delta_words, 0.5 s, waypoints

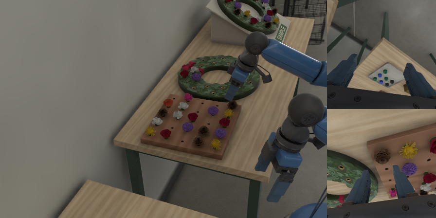R 191 786 1173, -31 94 16, -44 1 -90, 46. L 209 730 681, -30 95 -2, 8 0 -100, 94. Base. Camera 1618, -4 58 81, 100 7 0

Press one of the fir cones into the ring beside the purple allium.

R right 4 down 11 near 8 tipaway 0 L right 0 B500500500
